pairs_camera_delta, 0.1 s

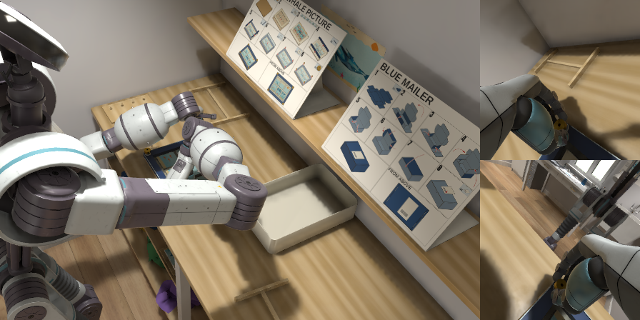R -204 136 1728, -5 73 68, -62 51 -60, 14, tips 22 41 152, 33 74 154, 8 76 154. L -176 -102 1983, -6 73 68, -4 68 -73, 14, tips 21 -40 152, 33 -75 154, 8 -75 153. Base. Camera 1342, 5 -73 -68

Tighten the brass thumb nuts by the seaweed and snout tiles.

R: position x=+0 y=+1 z=-1 rotation rx=-1.5 ry=+20.4 rz=+19.1 grip=-14 thumb thumb_x=+3 thumb_y=+29 thumb_z=-11 index index_x=-2 index_y=-12 index_z=-4 middle middle_x=+0 middle_y=-14 middle_z=-6 | L: position x=-2 y=+0 z=+0 rotation rx=-1.9 ry=+19.0 rz=+17.7 grip=-14 thumb thumb_x=+3 thumb_y=-24 thumb_z=-8 index index_x=-2 index_y=+13 index_z=-4 middle middle_x=+0 middle_y=+10 middle_z=-4 | base forward=+0 left=+0 turn_left=+0.0
